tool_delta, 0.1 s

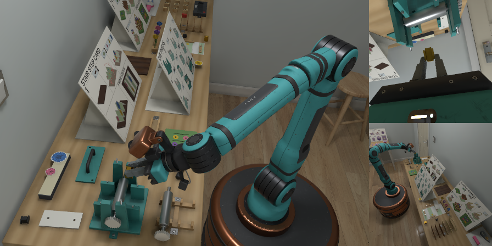R -85 780 668, -83 54 16, -18 1 -98, 22. Camera 1783, 6 66 75, 100 -9 0

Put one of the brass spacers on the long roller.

R494563515492489496478
